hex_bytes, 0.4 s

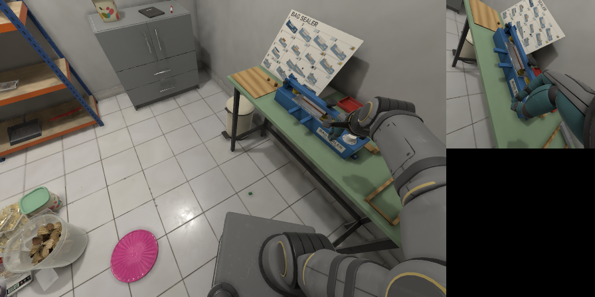R 337 423 342, 0 100 0, 40 0 92, 0, tips 12 32 104, 16 41 105, 5 37 57. Base. Head 10 55. Camera 1377, 0 82 57, 100 0 0

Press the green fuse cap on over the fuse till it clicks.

800806803800800800FFF80C80B800800800800800800800A5D792AF1800800
